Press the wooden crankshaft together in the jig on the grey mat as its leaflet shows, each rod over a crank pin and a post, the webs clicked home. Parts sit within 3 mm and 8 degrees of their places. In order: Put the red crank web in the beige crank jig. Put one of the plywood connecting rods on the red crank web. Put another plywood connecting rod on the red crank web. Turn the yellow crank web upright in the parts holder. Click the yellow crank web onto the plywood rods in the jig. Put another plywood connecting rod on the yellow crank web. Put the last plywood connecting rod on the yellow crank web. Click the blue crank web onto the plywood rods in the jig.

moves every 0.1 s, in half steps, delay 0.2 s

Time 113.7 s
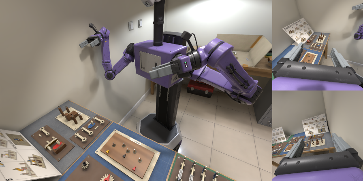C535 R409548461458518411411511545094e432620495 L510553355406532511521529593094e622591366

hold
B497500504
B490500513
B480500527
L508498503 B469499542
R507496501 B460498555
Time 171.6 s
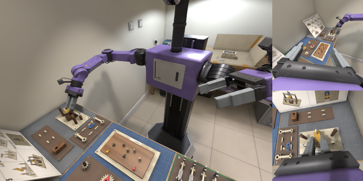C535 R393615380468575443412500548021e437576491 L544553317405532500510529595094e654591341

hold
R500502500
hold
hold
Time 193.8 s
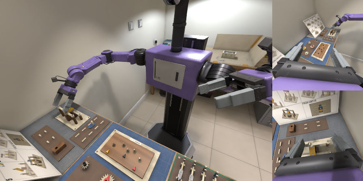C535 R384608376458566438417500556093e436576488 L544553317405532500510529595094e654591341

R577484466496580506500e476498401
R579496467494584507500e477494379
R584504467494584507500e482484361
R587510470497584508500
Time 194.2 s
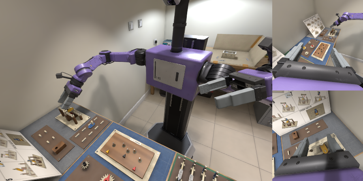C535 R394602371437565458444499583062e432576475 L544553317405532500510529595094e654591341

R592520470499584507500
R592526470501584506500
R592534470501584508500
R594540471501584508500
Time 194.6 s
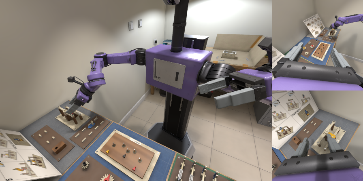C535 R408604366422562490487500599062e432570450 L544553317405532500510529595094e654591341

R595552473501580506500e581458337
R590560475502574505500e590470354
R568560481502556504500e578486391
R545552489501536502500e555502427
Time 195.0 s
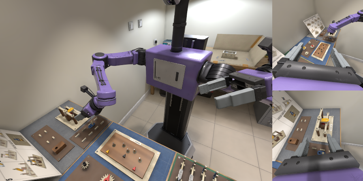C535 R423612361424559527533500594062e443563423 L544553316405532500510529595094e654591341

R522536495500518500500
hold
hold
R500502500
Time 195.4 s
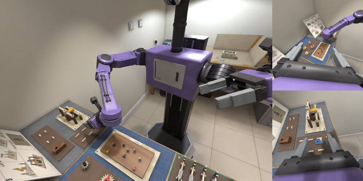C535 R430620359430557543552500585062e451564414 L544553316405532500510529595094e654591341

hold
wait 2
R492518506500502500500
R483536510500504500500e495520502
R478548514e493524503
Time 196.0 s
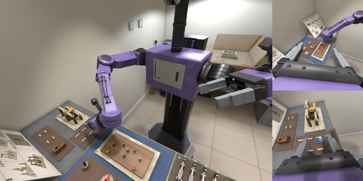C535 R430621359430557543553500585062e450564414 L544553317405532500510529595094e654591341

R477546512498504501500
R483534510
R488524508
R494514505500500500500
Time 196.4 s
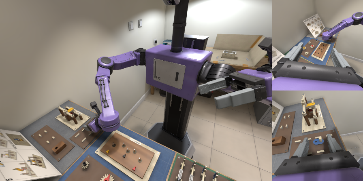C535 R427628361431557545555500584062e449568414 L544553317405532500510529595094e654591341

hold
hold
R498500501500500500460
R500500500500500500460
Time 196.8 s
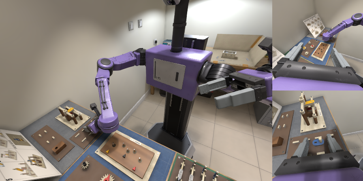C535 R426630362431557545555500584062e449569415 L544553317405532500510529595094e654591341

R500500500500500500460
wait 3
R501488502
R499472503
R489444505
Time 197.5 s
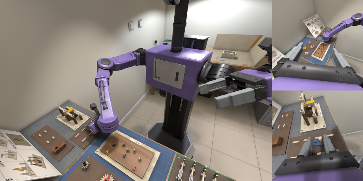C535 R426630362431557545555500584038e449569415 L544553317405532500510529595094e654591341

R476418511500498500500
R454406519
R430404529500498500500
R406418540500496500500
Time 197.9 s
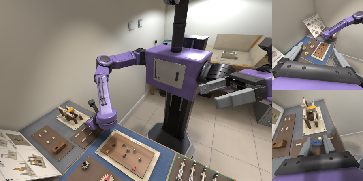C535 R424621363431557544554500584038e447562418 L544553316405532500510529595094e654591341

R391432546
R382450550501494502500
R380464551501494502500
R390482547
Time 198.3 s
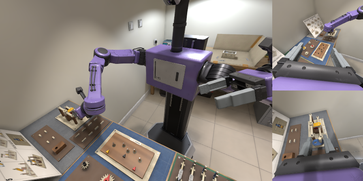C535 R409608369430558543552500585038e442556428 L544553317405532500510529595094e654591341

R408496539501496502500
R441512524
R468520512
R491518504
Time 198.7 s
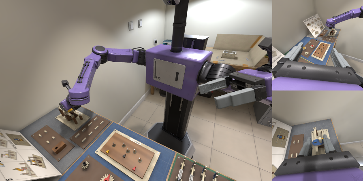C535 R392605377429557541550500586038e438557436 L544553317405532500510529595094e654591341

hold
hold
hold
hold
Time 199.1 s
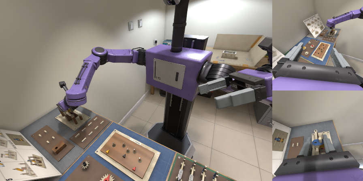C535 R390607377428557541550500587038e437559437 L544553317405532500510529595094e654591341

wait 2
R500502500
R499504498
R499508498
R499510498
R500512500
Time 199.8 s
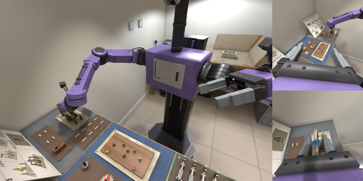C535 R389608377429557541550500587038e437559437 L544553317405532500510529595094e654591341

R500514500
hold
hold
hold
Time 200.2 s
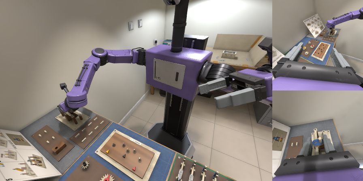C535 R389610377429557541550500587038e437560436 L544553317405532500510529595094e654591341

hold
R500506500
R500510500
R500516500
R501520502
R499526503
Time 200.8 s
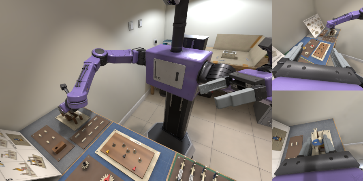C535 R389610377428556541550501587038e437561436 L544553317405532500510529595094e654591341

R499530503
R498528501500500496500
hold
hold
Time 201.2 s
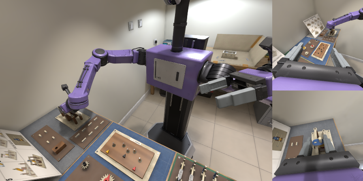C535 R390611377427555541550501587039e437562436 L545553317405532500510530595094e654591341

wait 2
R498510501
R498502501
R498498501
R498494501
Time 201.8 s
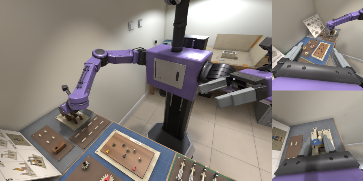C535 R390612377428556541550501587038e437561436 L544553317405532500510530595094e654591341

hold
hold
R500496500
hold
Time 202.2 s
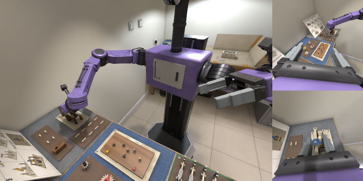C535 R389611377429557541550500587038e437561436 L544553317405532500510529595094e654591341

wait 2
R500502500
R500506500500500500513
hold
R500506500
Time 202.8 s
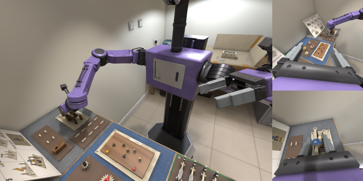C535 R389611377429557541550500587041e437561436 L544553317405532500510529595094e654591341

hold
hold
hold
R500484500
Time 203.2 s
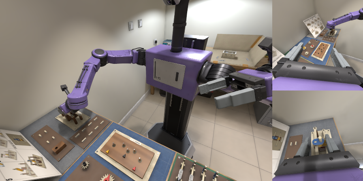C535 R389612377429557541550500587051e437561436 L544553317405532500510529595094e654591341

R501464502500498500500
R500434504500494500500
R502414510499488498540
R504406518498478496540
R505412526498466496531
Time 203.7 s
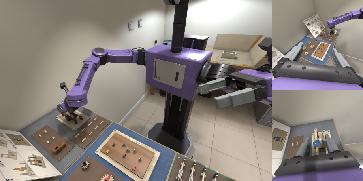C535 R389605378428557540548500588051e437557439 L544553316405532500510529595094e654591341

R506428532498458496500e483482604
R507446536498456495500
R509462535499456494500
R510474533499456494500
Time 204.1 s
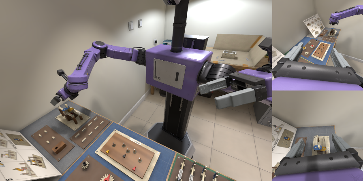C535 R390592382423559525531500595094e435552454 L544553317405532500510529595094e654591341

R509486529500462496500
R508494523499470498500
R505500515499482498500
hold
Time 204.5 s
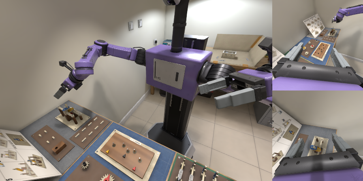C535 R392587387421561506507500600094e434555469 L544553317405532500510529595094e654591341

hold
hold
hold
hold
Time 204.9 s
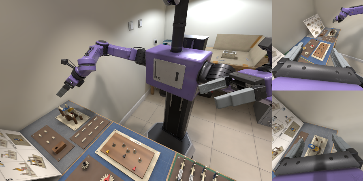C535 R392587388421562501502501600094e434556472 L544553317405532500510529595094e654591341

hold
hold
hold
hold
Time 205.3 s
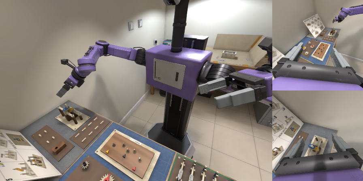C535 R392587388421562501502501600094e434556472 L544553317405532500510529595094e654591341

hold
hold
hold
hold
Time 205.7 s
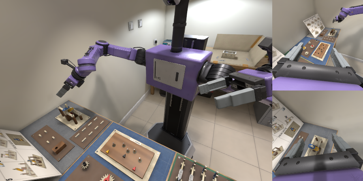C535 R392587388421562501502500600094e434556472 L544553317405532500510529595094e654591341

done
